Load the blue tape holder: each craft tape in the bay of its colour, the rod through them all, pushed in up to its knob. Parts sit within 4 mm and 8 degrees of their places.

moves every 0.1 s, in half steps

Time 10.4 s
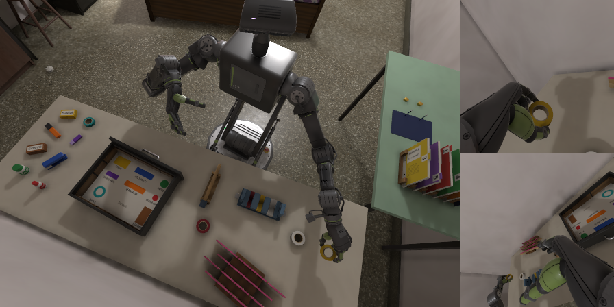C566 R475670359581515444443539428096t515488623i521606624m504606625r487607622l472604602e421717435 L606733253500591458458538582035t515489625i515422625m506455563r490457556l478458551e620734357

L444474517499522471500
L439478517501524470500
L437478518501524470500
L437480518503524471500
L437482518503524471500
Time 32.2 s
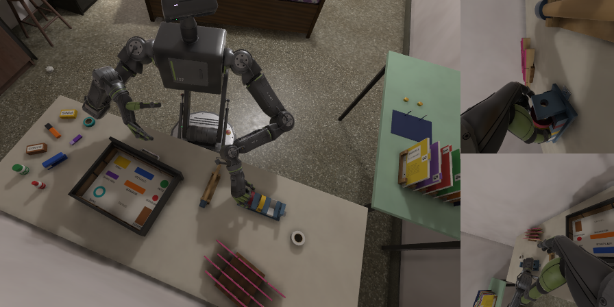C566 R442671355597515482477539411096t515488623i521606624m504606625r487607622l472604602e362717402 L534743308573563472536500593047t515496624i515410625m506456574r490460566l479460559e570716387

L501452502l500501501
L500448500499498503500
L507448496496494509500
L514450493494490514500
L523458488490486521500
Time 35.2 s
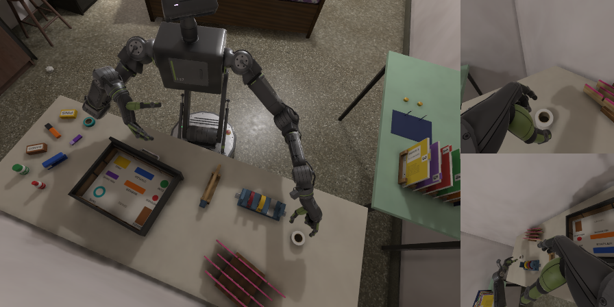C566 R443670355597515482477539411096t515488623i521606624m504606625r487607622l472604602e362717402 L584734275473581448421512560048t515496624i515410625m506456574r490460566l479461560e574714390

L525536487494484528500
L521534489494486523500
L516526492496488518500
L512516496495490512500
L504506500
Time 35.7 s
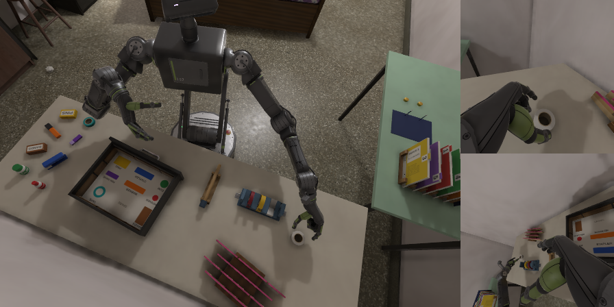C566 R443670355597515482477539411096t515488623i521606624m504606625r487607622l472604602e362717402 L589742272466573441414500550048t515496624i515410625m506456574r490460566l479461560e571716388

hold
L498496501500500500500
L498496501
hold
L498500501
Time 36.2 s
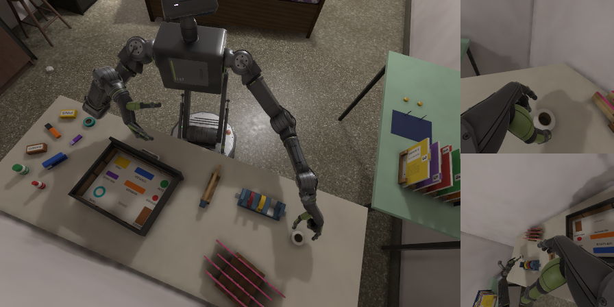C566 R443671355597515482477539411096t515488623i521606624m504606625r487607622l472604602e362717402 L589742272466573441414500550048t515496624i515410625m506456574r490460566l479461560e570716388

L496514497
L492530493
L490536489
L489532488t500495500i500505500
L489526488
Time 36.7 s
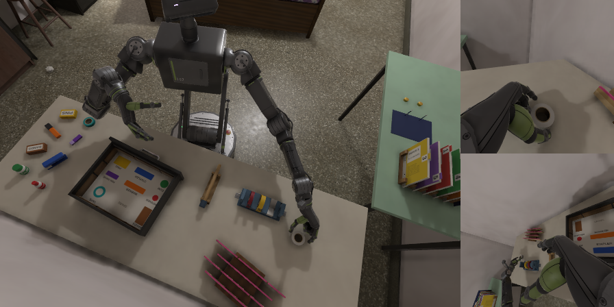C566 R443671355597515482477539411096t515488623i521606624m504606625r487607622l472604602e362717402 L587751269465573441414500550044t515494624i515412625m506456574r490460566l479461560e566717385

L490522489t500495500i500505500
L496512496t500496500i500505500
Lt500496500i500505500
Lt500496500i500505500
L499496503t500496500i500505500
Lt500498500i500504500
Lt501491499i501510499m500500498r500499498l500499498
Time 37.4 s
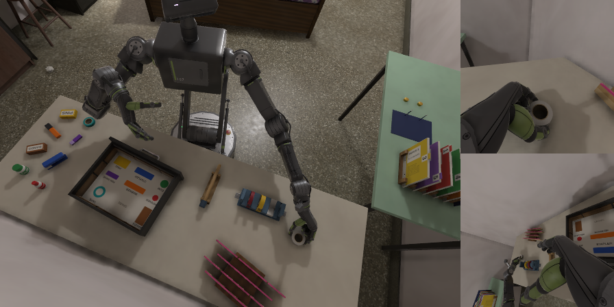C566 R443670355597515482477539411096t515488623i521606624m504606625r487607622l472604602e362717402 L586754268466573441414500550036t515489624i515420626m506456574r490460566l479461560e564717383

Lt501484498i502516498m500500497r500500497l501500497
Lt501483498i502516498m500500497r500500497l501499497
Lt500481498i501518497m500500497r500500497l501499497
Li501519497m500500497r500500497
Lt501482498m500500497r500500497l500500498
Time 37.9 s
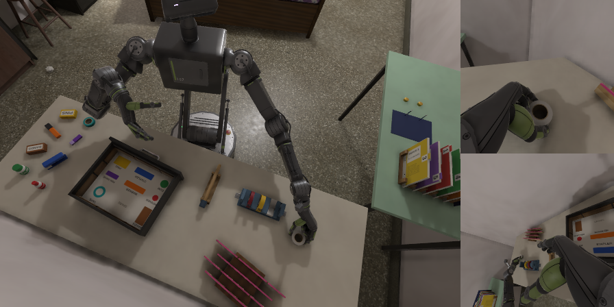C566 R443670355597515482477539411096t515488623i521606624m504606625r487607622l472604602e362717402 L586754268466573441414500550034t515487624i515420625m506456569r490460562l479460555e564717383

Lm500500497r500500497l500500498
hold
Lm500500497r500499497l500499498
hold
Lm500500497l500499498
Lm500499498r499499499
R500498504501498497500
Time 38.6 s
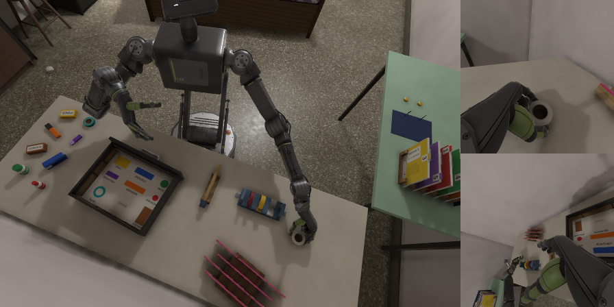C566 R443670355597515482477539411096t515488623i521606624m504606625r487607622l472604602e362717402 L586754268466573441414500550034t515487624i515421625m506456563r490459557l478459551e564717383

R501496506504496491500e496502506
R503492510508494485500e491502509 Lr500498499
R502490513511492478500e489504514 L496494502
R503486514515488472500e487506518
R502480517519486466500e484504522 L499496503
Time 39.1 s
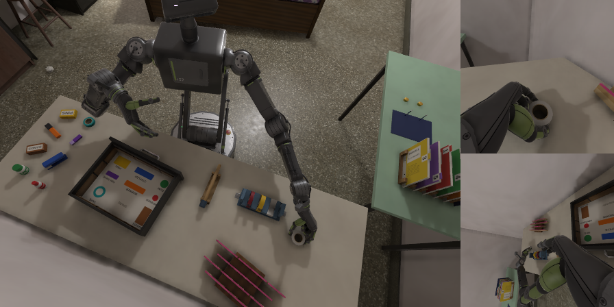C566 R444667358600497490493551414096t515488623i521606624m504606625r487607622l472604602e359718405 L586753268466573441414500550034t515487624i515421625m506455563r490457556l478459551e564717383

R498474519524486459500e484506526
R491466518529486452500e481506530
R483458515534484447500e478504531
R471452510537484441500e477504534
R459444503540486433500e477504539
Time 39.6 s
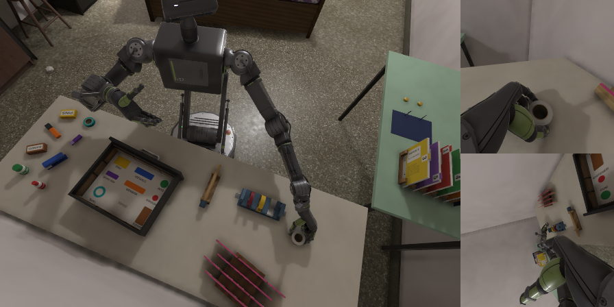C566 R439655362587450495535568436096t515488623i521606624m504606625r487607622l472604602e354719414 L586754268466573441414500550034t515487624i515421625m506455563r490457556l478459551e564717383

R444440495546488427500e476502541
R425436484550490421500e475500544
R406438474551492416500e476498546
R388444465554492412500e478498545
R372452460554494408500e481498546
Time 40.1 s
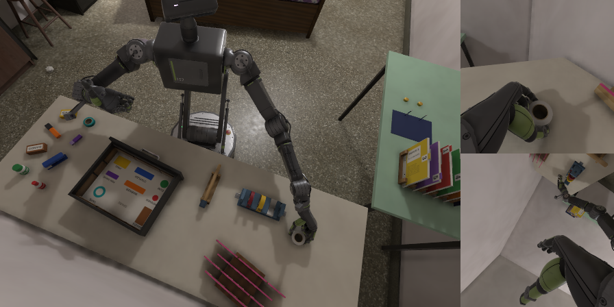C566 R412637353529412464586541469096t515488623i521606624m504606625r487607622l472604602e347718426 L586753268466573441414500550034t515487624i515421625m506455563r490457556l478459551e564717383

R358466458554496403500e482498545
R349482460552498400500
R348500465549498399500
R350516473545498399500e488496542
R359532482543500400500e490498539
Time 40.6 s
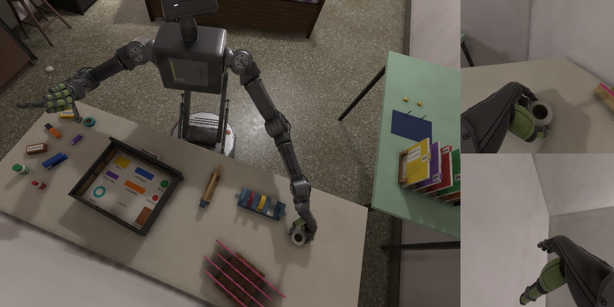C566 R368638342457447427589464473096t515488623i521606624m504606625r487607622l472604602e342716438 L586753268466573441414500550034t515487624i515421625m506455563r490457556l478459551e564717383

R372548491541500400500
R390562500539502404500
R408570509537502409500
R429574516533504416500
R447576520534506420500e492488529
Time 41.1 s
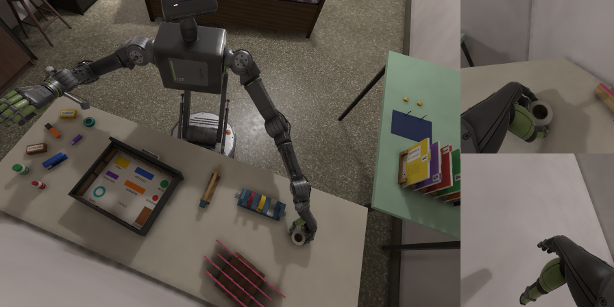C566 R342660343441523422535420451096t515488623i521606624m504606625r487607622l472604602e340714448 L586753268466573441414500550034t515487624i515421625m506455563r490457556l478459551e564717383

R463576525533506427500e492484529
R477572530532506435500e494486523
R489568532531506442500e495488521
R499560534528506450500e494486519
R504552534525506456500e496488518
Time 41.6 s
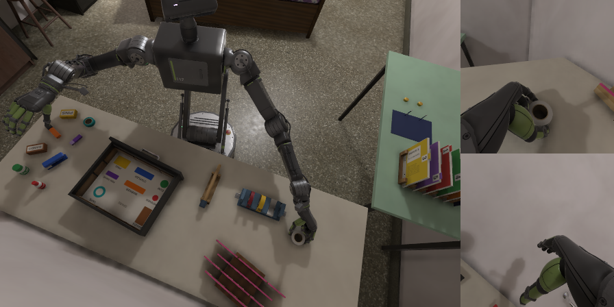C566 R339681352464570439487431429096t515488623i521606624m504606625r487607622l472604602e339711455 L586754268466573441414500550034t515487624i515421625m506455563r490457556l478459551e564717383

R507544532524506463500e496486513
R510534529521506471500e496486509
R510526524518504478500e496490509
R508518521513502482500e496492506
R505512515510502488500e497494504
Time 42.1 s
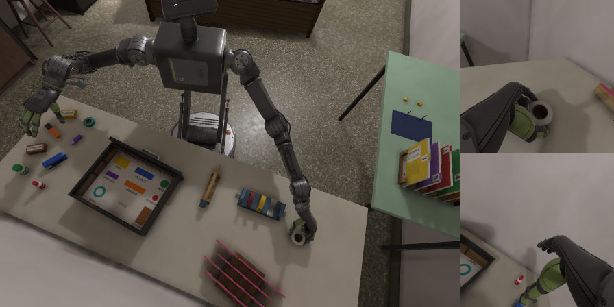C566 R342690359481586452470449420096t515488623i521606624m504606625r487607622l472604602e338709457 L586754268466573441414500550034t515487624i515421625m506455563r490457556l478459551e564717383

R502504508e499496503
hold
hold
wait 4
R500496504
hold
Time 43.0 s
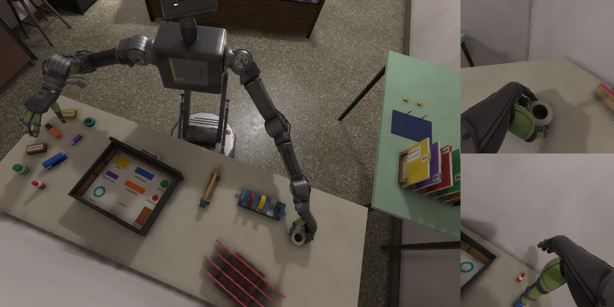C566 R342690359482587454469450419096t515488623i521606624m504606625r487607622l472604602e338708458 L586753268466573441414500550034t515487624i515421625m506455563r490457556l478459551e564717383

hold
hold
L501478502
L498460501500502500500
L490452503502504495500
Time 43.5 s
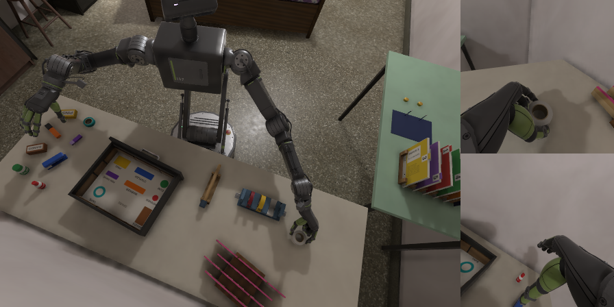C566 R342690359482587454469450419096t515488623i521606624m504606625r487607622l472604602e338708458 L585748268465573442414500551034t515487624i515421625m506455563r490457556l478459551e565716383

L477454503503508487500
L461460502503514480500
L450464503505520475500
L444468504506522472500
L441470503505520470500
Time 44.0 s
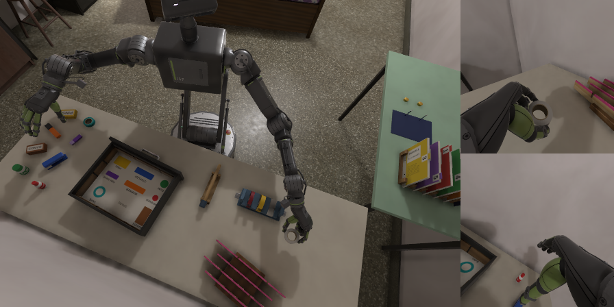C566 R342690359482587454469450419096t515488623i521606624m504606625r487607622l472604602e338708458 L574739268474583450425515564034t515487624i515421625m506455563r490457556l478459551e566716384

L437474505503520470500
L436474506501520470500e503500501
L434476507501520470500e501498497
L430474504501520470500e494496492
L428474505501520470500
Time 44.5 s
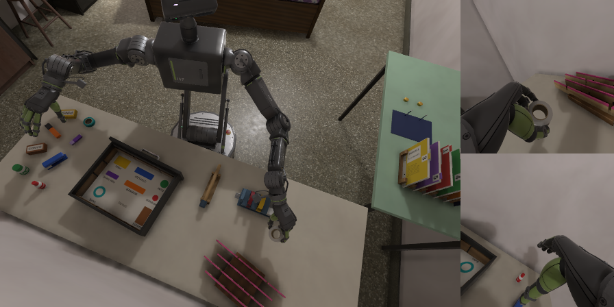C566 R342690359482587454469450419096t515488623i521606624m504606625r487607622l472604602e338708458 L556733270490588454445534577034t515487624i515421625m506455563r490457556l478459551e566716384

L427474506501520470500
L422474506501520470500
L418474506501520470500
L416476507503520470500
L413476506503520470500
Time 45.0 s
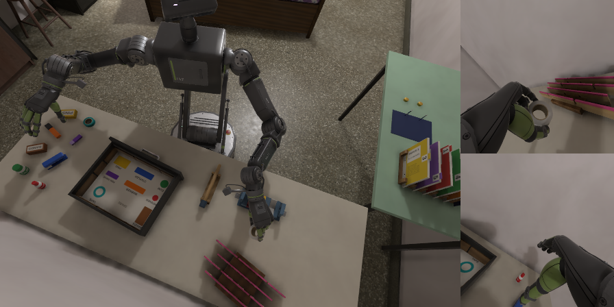C566 R342690359482587454469450419096t515488623i521606624m504606625r487607622l472604602e338708458 L534726271508589455473545585034t515487624i515421625m506455563r490457556l478459551e560715379

L411478507505520470500e469486473
L410482508506520472500e465482471
L411484507508520471500
L415486505510520470500
L420492505511520472500
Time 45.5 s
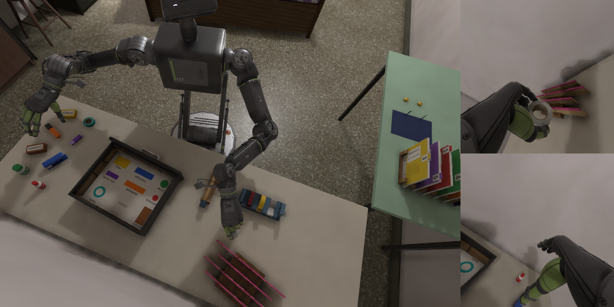C566 R342690359482587454469450419096t515488623i521606624m504606625r487607622l472604602e338708458 L510722272524588459502542591034t515487624i515421625m506455563r490457556l478459551e549711372

L422494506511520474500
L425494507513520473500
L428496505513520473500
L430500504512520471500
L433500505511520472500
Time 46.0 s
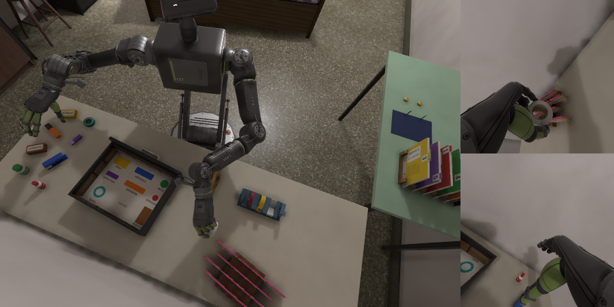C566 R342690359482587454469450419096t515488623i521606624m504606625r487607622l472604602e338708458 L490722274540584463529527592034t515487624i515421625m506455563r490457556l478459551e534705366

L437500505511520472500e448474486
L440502506511520472500e449472488
L440502506509520473500
L441502508507520474500
L447502507505518475500
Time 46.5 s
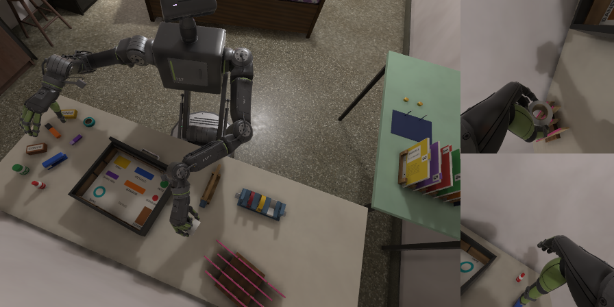C566 R342690359482587454469450419096t515488623i521606624m504606625r487607622l472604602e338708458 L474723275554574460551509586034t515487624i515421625m506455563r490457556l478459551e520699363

L455502505504516478500
L469502505504514482500
L479500504503510487500
hold
L499498503
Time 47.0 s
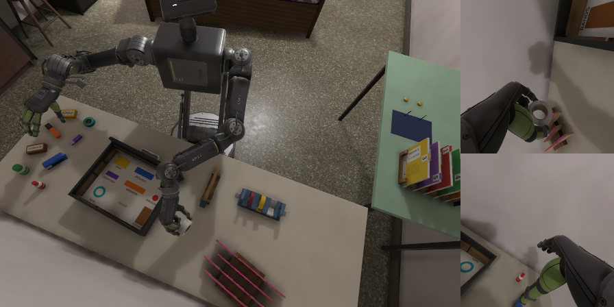C566 R342690359482587453469450419096t515488623i521606624m504606625r487607622l472604602e338708458 L467723275559568457559500581034t515487624i515421625m506455563r490457556l478459551e512697363

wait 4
L504498503
L505500502
hold
hold
hold
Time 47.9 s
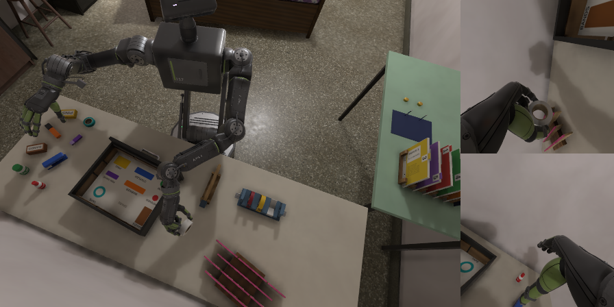C566 R342690359482587453469450419096t515488623i521606624m504606625r487607622l472604602e338708458 L467724275559568457559500581034t515487624i515421625m506455563r490457556l478459551e512697363

B499503503
B495513511
B489527522
R513490504 B484539532
B480548540
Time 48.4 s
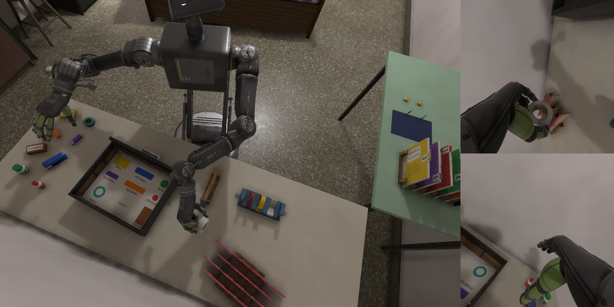C566 R358691355485587452474450417096t515488623i521606624m504606625r487607622l472604602e348708453 L488724279562568461554500584034t515487624i515421625m506455563r490457556l478459551e529697369

R506494504500500500500 B478553545
B477554546
B478551543
R496500502 B481544537
B486535529
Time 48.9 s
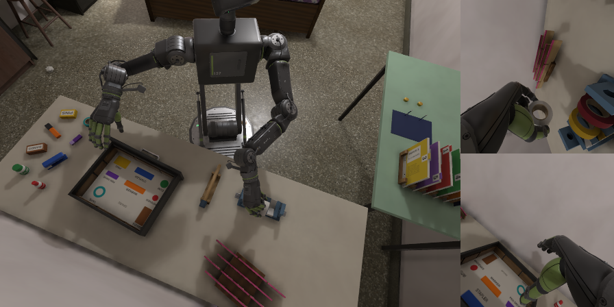C566 R406690349493587451488450414096t515488623i521606624m504606625r487607622l472604602e379708443 L547724295567569471539500592034t515487624i515421625m506455563r490457556l478459551e570697390

B491522519
B496509508
hold
hold
hold
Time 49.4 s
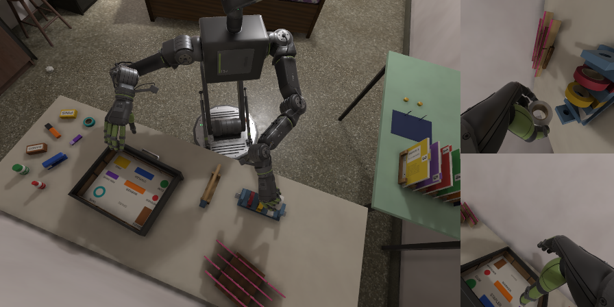C566 R414691348495587451490450414096t515488623i521606624m504606625r487607622l472604602e386708442 L557724299568568474536500593034t515487624i515421625m506455563r490457556l478459551e578697395

hold
hold
R504496503 L503516505
L500536504
R498500501 L501550502
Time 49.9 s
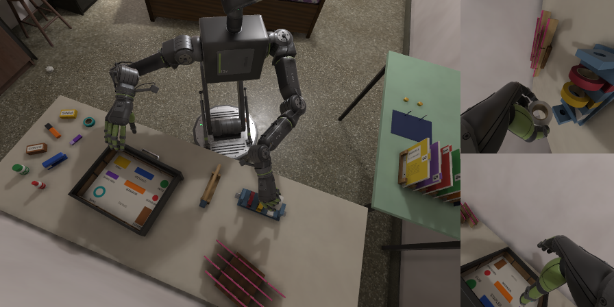C566 R415690348495587450491450414096t515488623i521606624m504606625r487607622l472604602e386708442 L558728299568569474536500593034t515487624i515421625m506455563r490457556l478459551e579699396

L504556503
L503554505
L504546504
L501534502
L501526502
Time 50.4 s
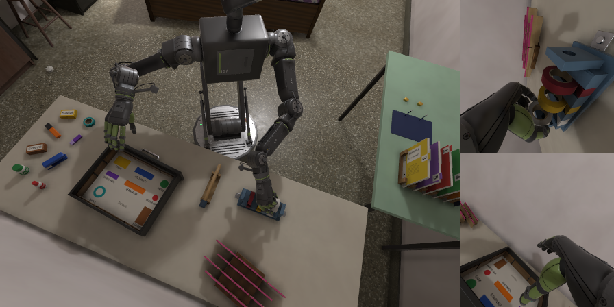C566 R415690348495587451490450414096t515488623i521606624m504606625r487607622l472604602e386708442 L558742300568568474536500593034t515487624i515421625m506455563r490457556l478459551e578706397

L501520502
L502522504
L505520502
hold
hold
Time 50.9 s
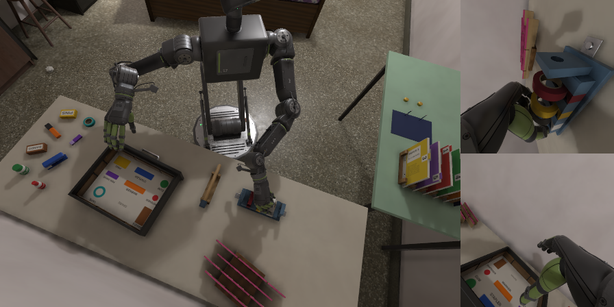C566 R414690348495587450490450414096t515488623i521606624m504606625r487607622l472604602e386708442 L556745300568568473537500593035t515488624i515421625m506455563r490457556l478459551e576708398

hold
L510500502500500500500
L506494504499500503500
L506494504502500508500
L507496501505500515500
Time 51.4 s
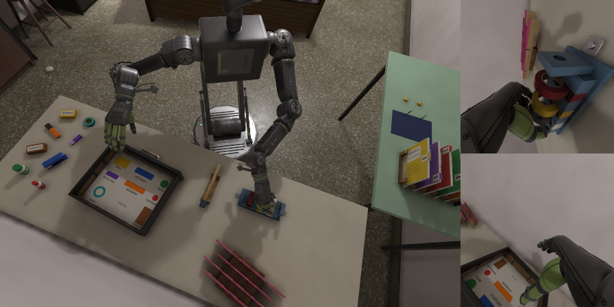C566 R415690348495587451491450414096t515488623i521606624m504606625r487607622l472604602e386708442 L557744300566570473537501593035t515488624i515421625m506455563r490457556l478459551e578708398

L509496500507500519500
L511496499508500521500
L513498498508500521500
L511500499507500519500
L509504500506500512500
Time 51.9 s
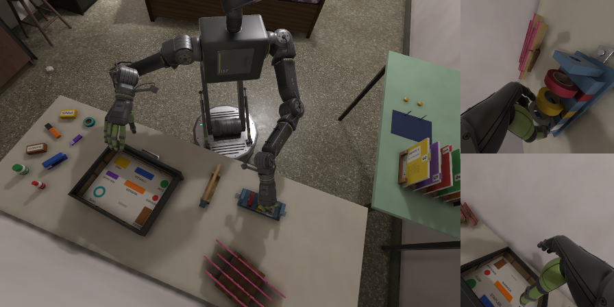C566 R415690348495587450490450414096t515488623i521606624m504606625r487607622l472604602e386708442 L557744300552582478537501593035t515488624i515421625m506455563r490457556l478459551e580706398

L509508500
L507510501
L507512501500498500500
hold
hold
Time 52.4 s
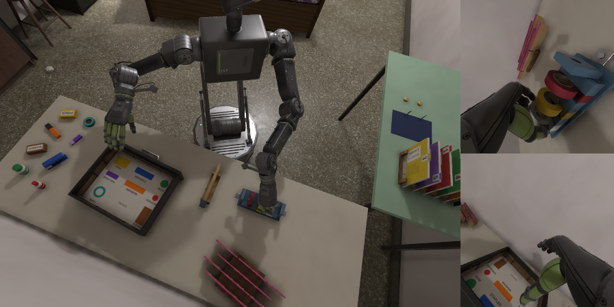C566 R415690348495587450490450414096t515488623i521606624m504606625r487607622l472604602e386708442 L557745300551584479536501593035t515488624i515422625m506455563r490457556l478459551e580706398

hold
L508498503500500500500
L504492504499500503500
L504488504501500506500
L504486503504500512500
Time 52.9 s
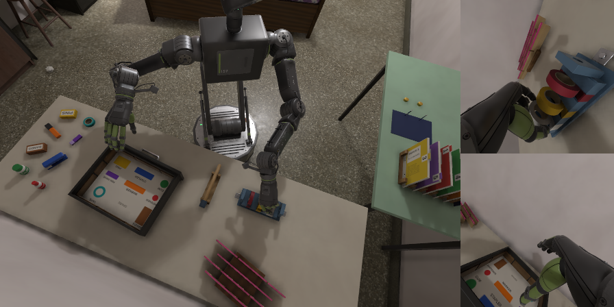C566 R415690348495587451491450414096t515488623i521606624m504606625r487607622l472604602e386708442 L557744300549584479536502593035t515488624i515421625m506455563r490457556l478459551e582707398

L504484500507500519500
L506486499510502524500
L508488498509502527500
L508490498508500525500
L506494499505500515500
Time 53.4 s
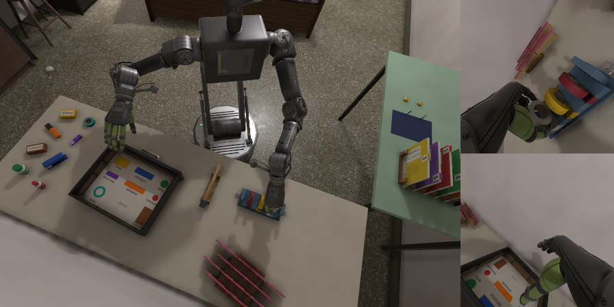C566 R415690348495587451491450414096t515488623i521606624m504606625r487607622l472604602e386708442 L558742300530594487536502593035t515488624i515421625m506455563r490457556l478459551e583704397

hold
hold
hold
hold
hold
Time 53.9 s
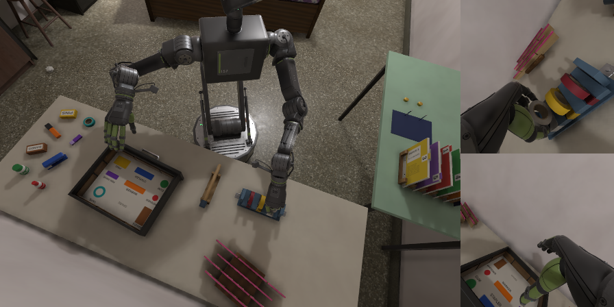C566 R415690348495587451490450414096t515488623i521606624m504606625r487607622l472604602e386708442 L558741299528595487537502593035t515488624i515421625m506455563r490457556l478459551e583704397

L499498503495500491500
L496498502491498482500e499498498
L496500500490498480500
L500502500494498483500
L499508503
